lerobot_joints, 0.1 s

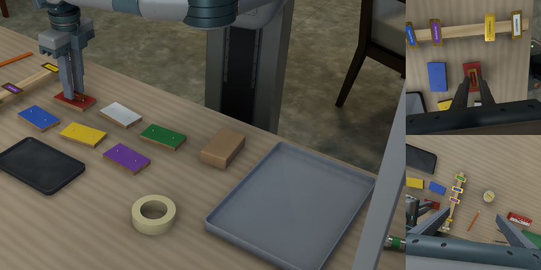R joints -23 129 23 96 125 -81 19, 539 -481 258, 0 0 -100, 0 -100 0, 128. L joints 94 -14 -96 83 94 -84 -1, 472 -236 34, 0 0 -100, -99 14 0, 24. Torso joints 542. Camera 1392 464 733, -75 -30 -59, -39 92 3
{"right_j1.pos": -23.4, "right_j2.pos": 129.3, "right_j3.pos": 22.6, "right_j4.pos": 96.0, "right_j5.pos": 125.1, "right_j6.pos": -81.0, "right_j7.pos": 19.1, "right_grip.pos": 100, "left_j1.pos": 93.5, "left_j2.pos": -14.2, "left_j3.pos": -95.9, "left_j4.pos": 83.2, "left_j5.pos": 94.1, "left_j6.pos": -83.5, "left_j7.pos": -0.8, "left_grip.pos": 18, "t1.pos": 542.1}

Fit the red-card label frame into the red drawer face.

{"right_j1.pos": -23.4, "right_j2.pos": 129.3, "right_j3.pos": 22.6, "right_j4.pos": 96.0, "right_j5.pos": 125.1, "right_j6.pos": -81.0, "right_j7.pos": 19.1, "right_grip.pos": 100, "left_j1.pos": 93.6, "left_j2.pos": -14.2, "left_j3.pos": -95.9, "left_j4.pos": 83.3, "left_j5.pos": 94.1, "left_j6.pos": -83.5, "left_j7.pos": -0.8, "left_grip.pos": 17, "t1.pos": 542.1}
